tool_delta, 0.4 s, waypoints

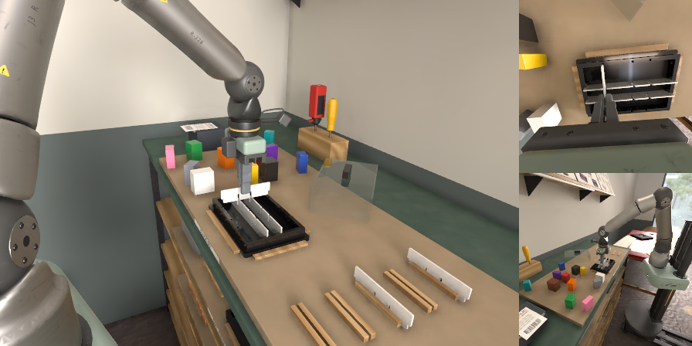R -28 320 676, 0 100 -1, 43 -1 -90, 2. Base. Camera 401, 1 39 92, 100 -1 0

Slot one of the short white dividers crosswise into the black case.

R500500514500500500498 B500500500
